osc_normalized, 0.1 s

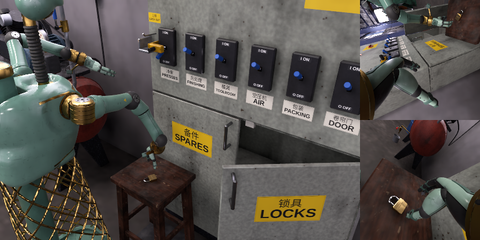R 392 -171 602, 0 0 -100, 45 89 0, 56, tips 13 5 105, 18 74 105, 3 74 105. L 454 165 956, 82 0 -57, 0 100 0, 81, tips 13 10 103, 18 -89 104, 3 -90 105. Camera -468 -1043 1498, 68 55 -48, 63 -78 -1

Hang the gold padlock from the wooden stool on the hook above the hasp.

[-0.001, 0.002, -0.017, 0.000, 0.000, 0.000, -0.38, 0.000, 0.000, 0.000, 0.000, 0.000, 0.000, 0.000, 0.000, 0.000, 0.002, 0.001, -0.016, 0.000, 0.000, 0.000, -1.00, 0.000, 0.000, 0.000, 0.000, 0.000, 0.000, 0.000, 0.000, 0.000]
